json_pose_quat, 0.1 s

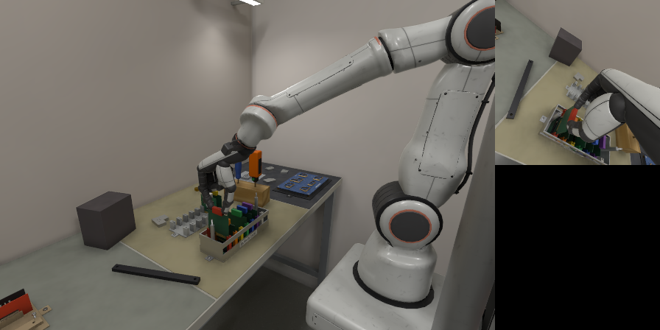R 493 161 155, 0 0 -100, 99 12 0, 18, tips 21 39 177, 21 93 178, 9 64 89, -14 60 80, -31 59 73. Base. Camera -31 611 494, 64 -71 -30, -74 -67 -1
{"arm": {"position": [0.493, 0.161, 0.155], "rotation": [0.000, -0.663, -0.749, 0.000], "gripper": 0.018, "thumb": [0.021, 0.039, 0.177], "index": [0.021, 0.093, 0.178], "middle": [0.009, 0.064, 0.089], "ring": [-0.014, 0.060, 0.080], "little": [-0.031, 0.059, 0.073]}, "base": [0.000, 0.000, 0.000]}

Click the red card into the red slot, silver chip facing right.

{"arm": {"position": [0.492, 0.161, 0.138], "gripper": 0.003, "thumb": [0.022, 0.054, 0.173], "index": [0.023, 0.078, 0.174], "middle": [0.009, 0.064, 0.090], "little": [-0.030, 0.059, 0.073]}}
